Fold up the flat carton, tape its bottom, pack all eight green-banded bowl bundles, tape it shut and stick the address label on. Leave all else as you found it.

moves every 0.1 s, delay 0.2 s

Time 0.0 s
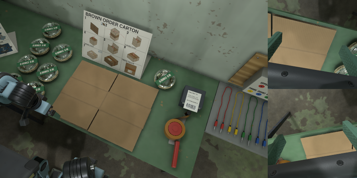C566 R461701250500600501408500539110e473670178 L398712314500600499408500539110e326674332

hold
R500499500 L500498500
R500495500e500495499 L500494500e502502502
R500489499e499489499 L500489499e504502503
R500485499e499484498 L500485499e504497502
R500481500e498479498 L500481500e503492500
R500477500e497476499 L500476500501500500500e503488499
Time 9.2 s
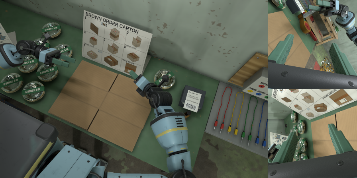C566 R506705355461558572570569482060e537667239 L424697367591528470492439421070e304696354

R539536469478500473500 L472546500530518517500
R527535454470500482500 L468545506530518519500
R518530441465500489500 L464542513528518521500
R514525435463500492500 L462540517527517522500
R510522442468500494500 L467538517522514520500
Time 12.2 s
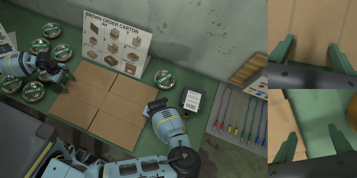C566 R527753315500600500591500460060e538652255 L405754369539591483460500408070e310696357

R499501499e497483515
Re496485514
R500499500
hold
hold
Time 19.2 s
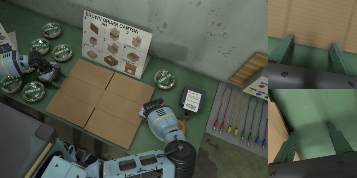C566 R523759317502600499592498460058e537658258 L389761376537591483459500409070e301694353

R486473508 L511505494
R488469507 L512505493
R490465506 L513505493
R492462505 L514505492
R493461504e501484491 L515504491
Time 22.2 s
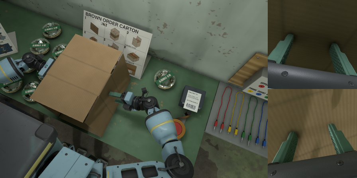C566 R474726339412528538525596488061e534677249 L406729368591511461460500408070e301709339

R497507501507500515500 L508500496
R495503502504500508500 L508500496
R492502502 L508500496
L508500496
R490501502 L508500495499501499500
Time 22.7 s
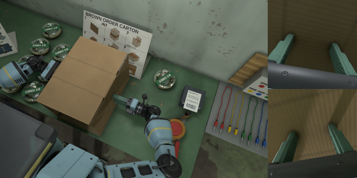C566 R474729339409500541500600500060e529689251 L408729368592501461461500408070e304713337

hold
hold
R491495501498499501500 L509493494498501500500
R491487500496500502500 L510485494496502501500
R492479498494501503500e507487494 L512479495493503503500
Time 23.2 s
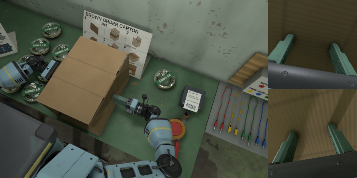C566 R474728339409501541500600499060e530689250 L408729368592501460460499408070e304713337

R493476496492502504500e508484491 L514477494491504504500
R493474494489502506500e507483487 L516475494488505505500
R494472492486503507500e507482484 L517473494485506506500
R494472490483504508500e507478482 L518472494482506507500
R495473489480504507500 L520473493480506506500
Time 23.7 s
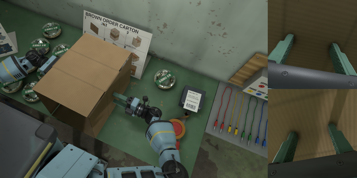C566 R476716335412501547491598481060e534680242 L412717368589501454456479413070e305708344

R496472489479502506500 L521473494478505505500
R496476489477501506500 L521477493476505505500
R495479489476500506500 L521480493476503505500
R496482489476499506500 L522483492476502506500
R496487489476498507500 L522488492476501506500
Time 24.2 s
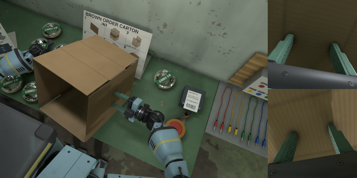C566 R478704328415511551478581445060e537666231 L419704369586490451455442432070e311705349

R496491490476496507500 L522491492476499506500
R496496490477495508500 L522496492476498508500e504502501
R497499490478495510500 L521499491477498509500
R497503491480495511500 L521503491479498510500
R497506492482495511500 L520505491481498510500
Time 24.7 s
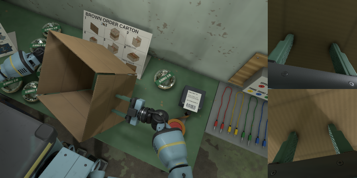C566 R479700321410518540472546416060e537661228 L427701369591483462468413462070e312706350

R497510493484497512500 L519509491483500511500
R497513493486500513500 L519511491485503512500
R497514494488504513500 L518512491487507512500
R497513495490507512500 L516512491489510511500
R497513496492511510500 L514511490490514509500
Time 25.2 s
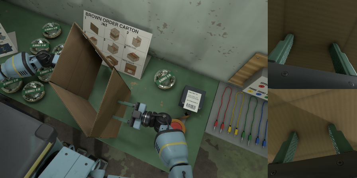C566 R480706315406507535467513407060e537664229 L434707369594494468490401488070e314702354

R497511498494515508500 L513509490492518508500
R497506500496519505500 L510504490495521504500
R496502502498521502500 L507499491497523501500
R495500504499521500500 L506498491498524499500
R495499504500520500500 L506498491499523499500
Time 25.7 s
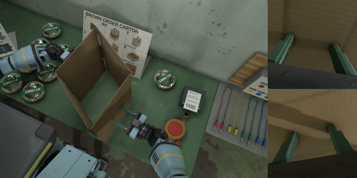C566 R481711313420500560440500420060e535663220 L438712369581502442502400499070e328696362

R496502504500517500500 L506502490498519499500
R496506504500513500500 L505506491498515499500
R496508504500507500500 L505508491498509499500
R496507504 L504507493499504499500
R499504501 L501503496
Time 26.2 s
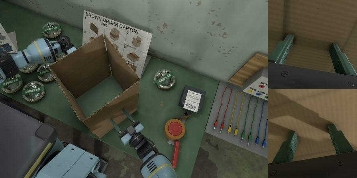C566 R481713312439500579421500439060e534661215 L438714369562502422501400499070e347693364

R503503495 L498501501
R508500490499500500500 L494499509
R511498486 L490499514
R507499490 L492500510
hold
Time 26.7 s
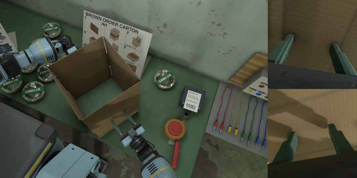C566 R484714308439500579421499439060e533659213 L435714372561500421500400500070e348693365

hold
hold
hold
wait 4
R501494497504495489460 L498480495502501501540
R501488494509490479460 L495459490504501503500
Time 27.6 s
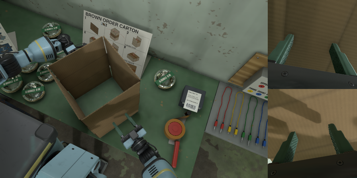C566 R484714307439500579421499439060e533659213 L434714373561500421500400500070e348692365

R501484493511487474460 L493447488506500504500
R501486492511486473464 L493447486506500504500e470472512
R501485493511486472500 L494445486505500504500
R501484493511486473500 L494446487505501504500
R499481494511486473500e493488487 L495448486509501507500
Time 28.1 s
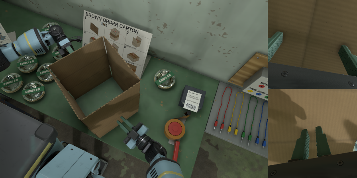C566 R485707304427515567442539428000e531650207 L432691367560511421506401491110e333680370

R497478494511485473500 L498453484515501510500
R495474494511484473500 L502466483520500514500
R492471495510483474500 L506482485524500517500
R489467497510483474500 L508492487526500519500
R488464498510483475500 L508496488526500519500
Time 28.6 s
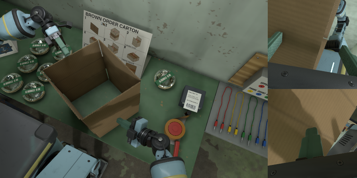C566 R484695301425541552491571431000e528643201 L431668359554542427525409466110e331658375

R486460501509484478500 L507496489526500519500
R485458506507487482500 L507496490526500519500
R486470511504493490500 L508498490519500513500
R489488513501497497500 L509500489509500506500
R489498516 L510502487503500502500
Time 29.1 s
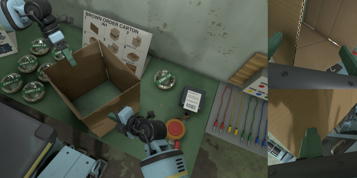C566 R476674303433563541538575446000e531645207 L436666353531585457551447432110e345634374

R487501517500500500500 L511503484502500502500
R485503519 L514505480503500502500
R484506521500500500500 L515507478503500502500
R485512521 L515511479502500501500e517495496
R486518518 L514515481501500500500
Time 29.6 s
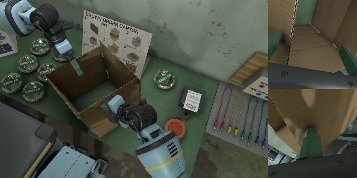C566 R469674311434564539540574447000e536655223 L442668345526590465554456428110e353631372

R489523513499500500500 L513518483
R493527508 L512521485500500500500
R496528504 L510524488
R499527501498500500500 L508525489500500500500
R501526498 L506528492505500503500
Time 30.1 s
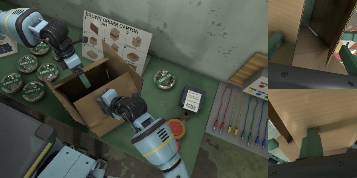C566 R464683319434564539540575447000e537662231 L448676336524592468555460427110e361631371

R503525496 L506531493511500508500
R505524494 L505532495513500510500
R506524493497500498500 L504532496513500510500
R507520493 L501530498511500509500
R508519492 L499528500509500507500
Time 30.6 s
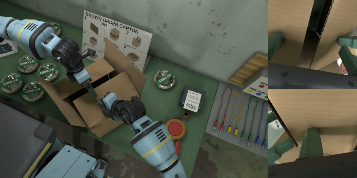C566 R463692318433563539539575447000e537663229 L451688333513598484558479421109e373628365

R509515493 L498526501507499506500
R508510495 L498520501506499505500
R505505496 L499513502
L499511501500500501500
L499508500
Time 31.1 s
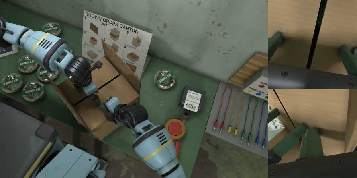C566 R465696316434564538540574446000e537662226 L451698333501600500559499420110e381628361

L499506500
hold
hold
R514481493499498498500
R528463487498498495500
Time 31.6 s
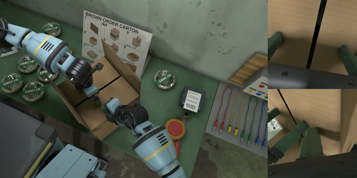C566 R466697315434565538541573445000e537661225 L451700333500600500559500420110e382629361

R533453491497499493500
R531452500496500492500
R529451509496501492500e505498523 L500504501
R529452516495502492500e507500536
R531457523495502492500
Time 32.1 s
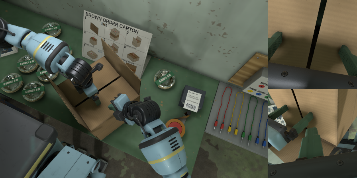C566 R480676312441574534549566442000e537655225 L451701332500600500559500420110e382629361

R534465529494501493500
R536479537493500494500
R538492543493500495500
R538501546493499496500
R533507544494499497500
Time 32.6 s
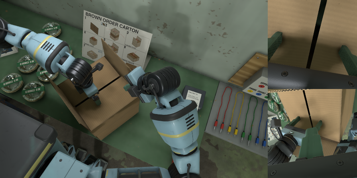C566 R497658327452583527555553435000e538655252 L451701333500600500559500420110e382629361

R515525532496499498500
R496539517498500498500
R486530502
R482510491
R480501483500500500500
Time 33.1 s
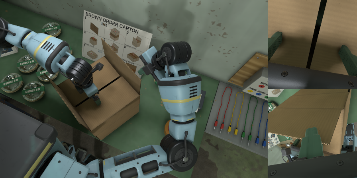C566 R505669343455587519558545432000e535658264 L451701333500600500559500420110e382629361

R477503480
R475509479498498503500
R475516479496497505500 L500503501500500500500
R479523482496497506500
R483529485496497506500
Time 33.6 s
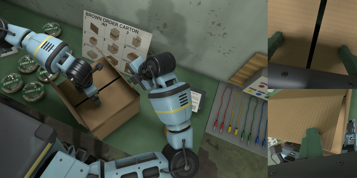C566 R494672334453587518558545432000e537660257 L451701332500600500559500420110e382629361

R488533490496496506500
R493533494497496505500
R498531498497497505500
R502528501498498505500e499508497
R504524503498498503500
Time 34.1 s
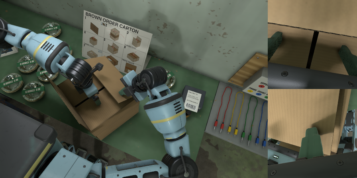C566 R486687327443582509557547433000e537667252 L451701333500600500559500420110e382629361

R506520505499499502500
R506515505
R506512505
R505508504
hold
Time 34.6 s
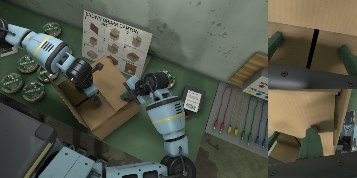C566 R487696328438579505556549433000e536669251 L451701333501600501559500420110e382629361

hold
hold
Le500507503
Le499515505
L498503499499500501478e499519506
L499487499e498507503
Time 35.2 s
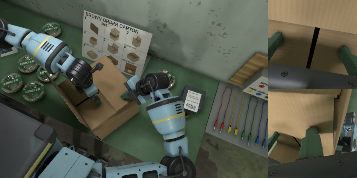C566 R488696328438578506556549434000e536670252 L451701333501600501560500420110e382631362

L499463499
L500443497500505498500
L500438492502512495500
L499440488503519492500
L499441484503523491500
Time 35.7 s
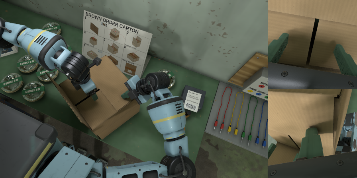C566 R488696329439579506556549434000e536669252 L451683332503600501555499417088e379624361

L498450475503524490500
L495465462503522491500
L492483451502518492500
L490498444502515494500
L492518453501511496500e516506494
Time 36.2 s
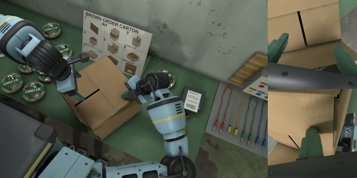C566 R488696329439579506556549434000e536669251 L449658317521598503518499402088e376614358

L497539470500506497500
L505538492500503499500
L514517508
L521503516
L525502520499500499500
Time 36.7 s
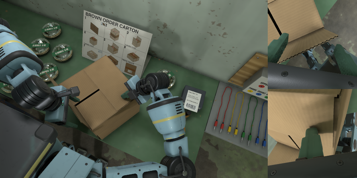C566 R488696329439579506556549434000e536669251 L448670301527596502503501400088e382619357

L528507523500500496500
L529512524500499491500
L528518524500499489500
L527523523500499488500e497527512
L523526519501500488500e497528511
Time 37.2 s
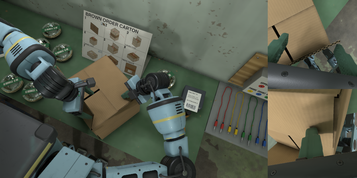C566 R489696329439579507556549434000e536669251 L461673311535594501503500400088e382626360

L518528516501500489500
L513527512501499490500
L510527509501499491500
L507526506501500492500
L505526504501500492500
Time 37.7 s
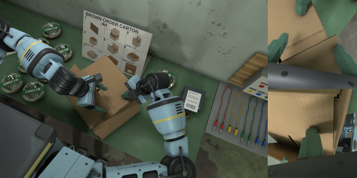C566 R489696329439579507556549434000e536669251 L471686320553585501504499400088e380639365

L503524503501500494500
L501521501
R501506501 L500514500
L500508500
L500508500500500501500
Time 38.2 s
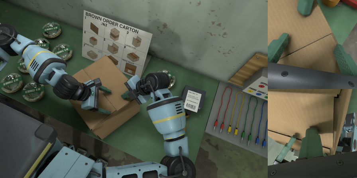C566 R488696329439579506556549434000e536669251 L473697321562578502504500400088e378647366

hold
hold
R513496497500499498500
R531481490501499496500 L500507500
R550480482504498492500
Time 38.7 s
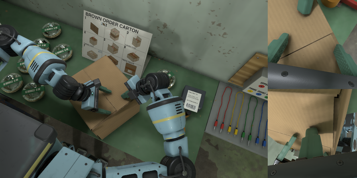C566 R489696329439579506557549434000e536669251 L473697321563578502504500400088e378648367

R557491478508495487500
R558506475510493482500
R557513473511492481500
R553522472512492480500
R546532470512492480500
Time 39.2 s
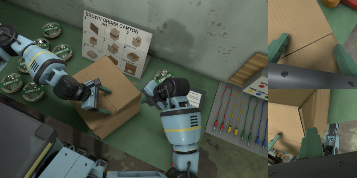C566 R515692318457589513572542445000e538660234 L473697321563578502504500400088e378648367

R537540469512492480500
R528546470512492481500
R522549471511493482500
R521551471511493482500e485477469
R521550471511493482500
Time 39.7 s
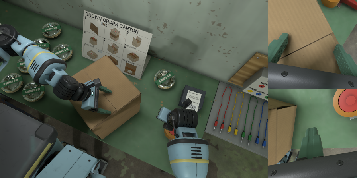C566 R536712302488595529591522464000e532647209 L473697321563578502504500400088e378648367

R521550472512494482500
R515536479509495487500
R506517490
hold
hold
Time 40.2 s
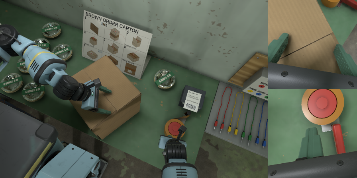C566 R546734288510589545597500477000e528641202 L473697321563578502504500400088e378648367

hold
hold
hold
R501501501
hold
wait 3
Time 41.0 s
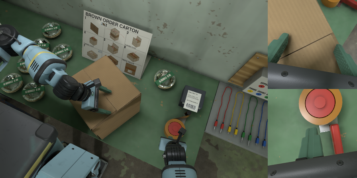C566 R546735288511588545597500477000e528641202 L473697321563578502504500400088e378648367

Re499506496
hold
R501500501e498509495
Re498510495
Re497510493
R501499500500500499500
